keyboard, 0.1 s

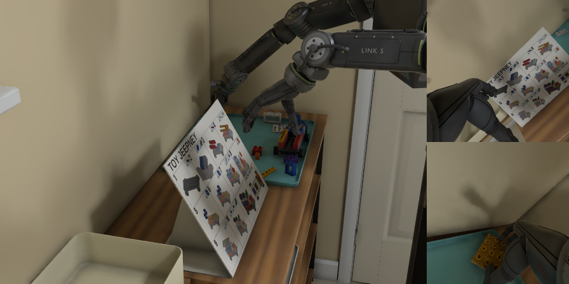R 3 750 1939, -12 99 -4, -36 0 93, 36, tips 13 7 96, 13 72 97, 6 37 53, -8 36 47, -18 35 43. L 117 451 1065, 0 100 0, 95 0 -32, 81, tips 13 10 103, 18 -89 104, 3 -90 105, -11 -90 102, -24 -88 86. Base. Camera 1570, 0 41 91, 100 1 0

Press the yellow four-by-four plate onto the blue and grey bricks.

R> d9 r18 s7 k1 q2 x15
